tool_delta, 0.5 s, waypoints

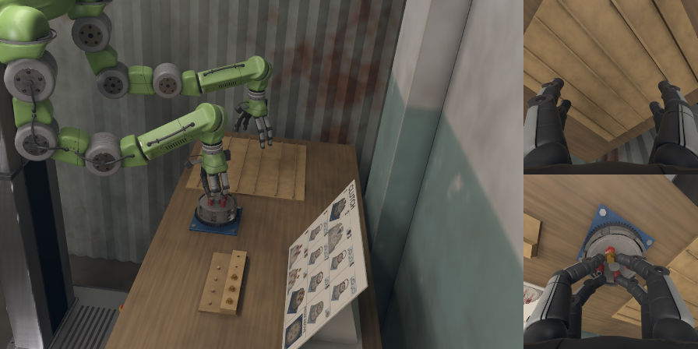R -75 872 1339, 8 100 4, -44 0 90, 15, tips 19 -16 147, 18 16 146, -18 15 147, -18 -15 147. L 35 853 1700, 0 100 0, -64 0 77, 126, tips 18 76 146, 18 -76 146, -18 -71 147, -18 72 147. Base. Camera 975, 4 51 86, 100 -8 0

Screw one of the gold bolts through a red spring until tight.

R509515499489500374499t500500500i500500500m500500500r500500500 L500500500t500500500i500499499m500500500r500500500 B500500500
